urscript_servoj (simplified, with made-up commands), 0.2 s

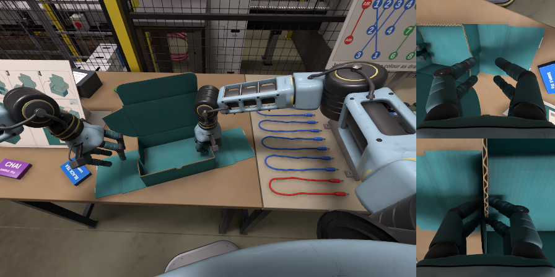R joints 85 34 -106 96 -97 72 154, 463 -119 17, 1 -1 -100, 0 100 -1, 0, tips 19 -5 130, 19 9 130, -19 4 130, -19 -10 131. L joints 93 57 -101 109 -80 69 139, 452 169 113, 1 -29 -96, 0 96 -29, 30, tips 19 23 132, 19 -23 131, -19 -23 131, -19 23 131. Torso joints 675. Base. Camera 119 -20 566, 56 -16 -81, -28 -96 0
right: servoj([1.4798, 0.5869, -1.8439, 1.6805, -1.6985, 1.2600, 2.6957])
right: rq_move(255)
right: set_thumb([0.019, -0.005, 0.130])
right: set_index([0.019, 0.009, 0.130])
right: set_middle([-0.019, 0.004, 0.130])
right: set_ring([-0.019, -0.010, 0.131])
left: servoj([1.6230, 0.9949, -1.7561, 1.8944, -1.3961, 1.1974, 2.4251])
left: rq_move(187)
left: set_thumb([0.019, 0.023, 0.132])
left: set_index([0.019, -0.023, 0.131])
left: set_middle([-0.019, -0.023, 0.131])
left: set_ring([-0.019, 0.023, 0.131])
set_torso([0.675])
set_base([0.000, 0.000, 0.0000])

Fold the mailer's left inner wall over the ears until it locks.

right: servoj([1.4563, 0.5745, -1.8522, 1.6544, -1.7010, 1.2385, 2.6830])
right: set_thumb([0.019, 0.002, 0.127])
right: set_index([0.019, -0.002, 0.125])
right: set_middle([-0.019, -0.007, 0.125])
right: set_ring([-0.019, 0.006, 0.125])
left: servoj([1.5867, 1.0823, -1.7326, 1.8742, -1.3225, 1.1635, 2.2927])
left: set_index([0.019, -0.022, 0.132])
set_torso([0.674])
set_base([0.000, 0.000, 0.0003])
